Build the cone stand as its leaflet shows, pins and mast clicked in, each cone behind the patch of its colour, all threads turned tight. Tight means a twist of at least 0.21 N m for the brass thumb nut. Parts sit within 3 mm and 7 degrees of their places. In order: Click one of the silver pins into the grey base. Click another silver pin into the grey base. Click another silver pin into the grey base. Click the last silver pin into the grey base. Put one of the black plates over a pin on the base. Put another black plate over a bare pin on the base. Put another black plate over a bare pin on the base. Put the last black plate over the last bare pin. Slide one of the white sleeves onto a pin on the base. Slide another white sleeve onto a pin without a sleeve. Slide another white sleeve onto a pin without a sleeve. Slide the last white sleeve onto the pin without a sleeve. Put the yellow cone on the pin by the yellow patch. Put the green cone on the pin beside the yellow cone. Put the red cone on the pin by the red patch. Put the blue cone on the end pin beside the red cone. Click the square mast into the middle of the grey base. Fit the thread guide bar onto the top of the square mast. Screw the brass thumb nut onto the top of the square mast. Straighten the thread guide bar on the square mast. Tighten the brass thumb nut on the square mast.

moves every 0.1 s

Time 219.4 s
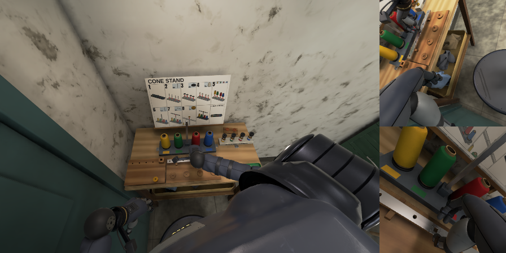C551 R499694346500600500493500600026t515528624i524568625m506569625r491541566l479539559e573624288 L446670268486596476442472423096t515512623i521394624m504394625r487393622l472396602e439630185 E467552

R501513500i500501501m500501501
R500510500500500500500
hold
hold
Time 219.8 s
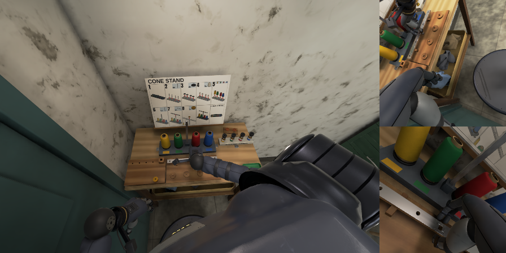C551 R500698346501600500493500600030t515525624i524569626m506570626r491541566l479539560e571625288 L446670268486596476442472423096t515512623i521394624m504394625r487393622l472396602e439630185 E467552

hold
R500500500t500506500i500493500m500495500
hold
Rt500506500i500492500m500494500
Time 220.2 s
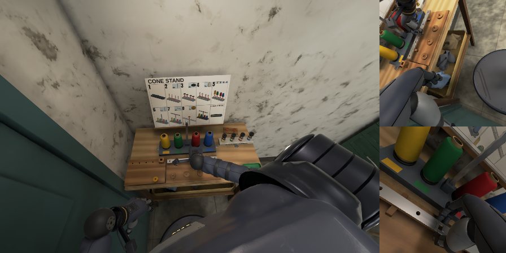C551 R500698346501600500493500600021t515529625i524564626m506565626r491541566l479539560e571625288 L446670268486596476442472423096t515512623i521394624m504394625r487393622l472396602e439630185 E467552

Rt500500499i500492500m500494500
Ri500498499m500494500
Rt500504499i500495498m500499499l500500499
Rt501512498i499495498m500499498r500500499l500500498
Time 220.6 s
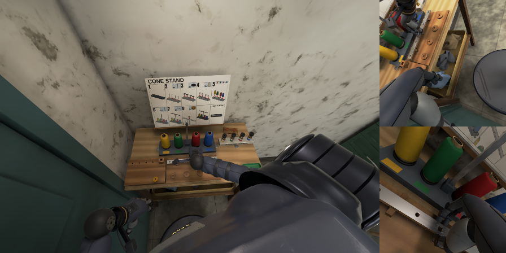C551 R500698346501600500493500600019t515527624i524560626m506562625r491541566l479539560e571625288 L446670268486596476442472423096t515512623i521394624m504394625r487393622l472396602e439630185 E467552

Rt501518496i499493498m500497498r500500497l501500497
R500495499t501518495i498491497m500494497
R500486500r499500497l501500497
R501474501r499500497
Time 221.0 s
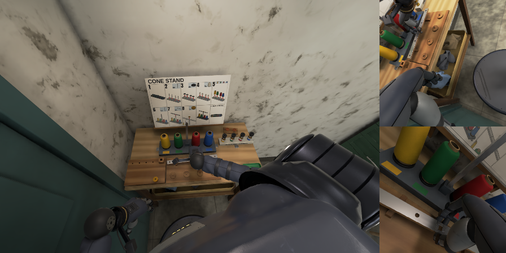C551 R500694346501600500493500600017t514530624i524561626m507562625r490540562l479539556e572625288 L446670268486596476442472423096t515512623i521394624m504394625r487393622l472396602e439630185 E467552

R502461502t503515496l500500498e513492508
R502453502r500500497l500500498e514491510
R502450504e511491511
R502449505m499494498r500501497l500501498e508492513
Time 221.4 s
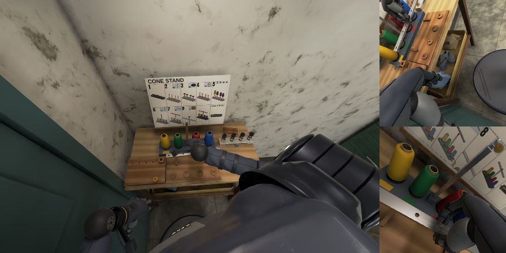C551 R501677347501600500493500600017t515529624i524561626m507562625r490540559l479539554e577621291 L446670268486596476442472423096t515512623i521394624m504394625r487393622l472396602e439630185 E467552

R501449507e505492515
R500449509e501493517
R499449511r500501499l500501498e498493519
R498450513e494494522
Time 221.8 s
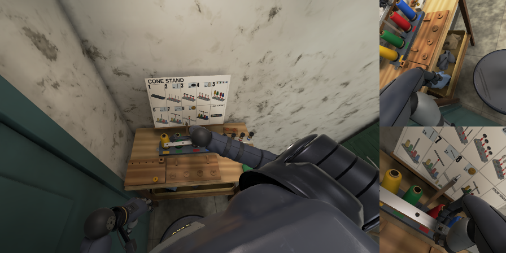C551 R501652351501600500493500600017t515529624i524561626m506562625r490541557l478541552e578618298 L446670268486596476442472423096t515512623i521394624m504394625r487393622l472396602e439630185 E467552

R496452516e489495524
R494454521r500501499l500501500e484495527
R491456526e479494530
R487466530e476493529
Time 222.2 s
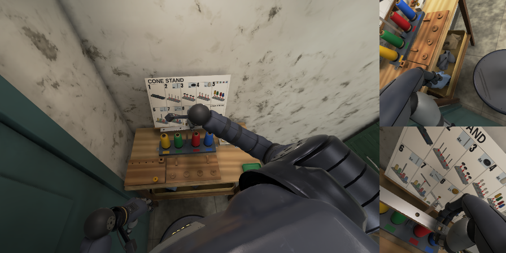C551 R498633361501600500493500600017t515529624i524561626m506562625r490543556l478542551e572615310 L446670268486596476442472423096t515512623i521394624m504394625r487393622l472396602e439630185 E467552

R483480534
R484495530
R488508522
R493512513
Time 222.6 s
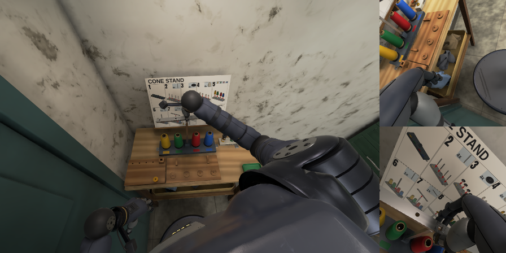C551 R492633372501600499493501600017t515529624i524561626m506562625r490543556l478542551e563614317 L446670268486596476442472423096t515512623i521394624m504394625r487393622l472396602e440630185 E467552

R497507505
hold
hold
hold
hold
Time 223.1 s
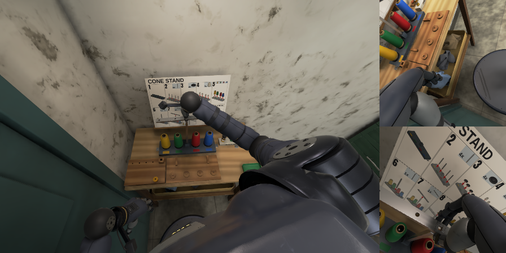C551 R491634373501600500493500600017t515529624i524561626m506562625r490543556l478542551e562614317 L446670268486596476442472423096t515512623i521394624m504394625r487393622l472396602e439630185 E467552

R501502500500501500500
R501504500500502500500t503516495
R500507499500502500500
R500508499500502500500
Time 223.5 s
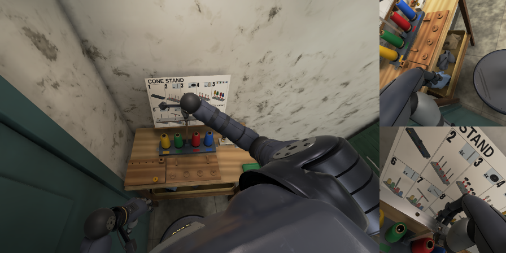C551 R491635373501600500495500600017t515530624i524561626m506562625r490543556l478542551e562615316 L446670268486596476442472423096t515512623i521394624m504394625r487393622l472396602e439630185 E467552

R500509500
R500509500
R500508500
R500505500
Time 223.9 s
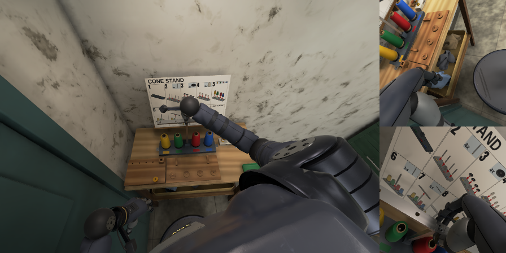C551 R492639373501600500497500600017t515530624i524561626m506562625r490543556l478542551e562616315 L446670268486596476442472423096t515512623i521394624m504394625r487393622l472396602e439630185 E467552

R500502500500498500500
R499500499500496500500
R500500499500496500500
hold
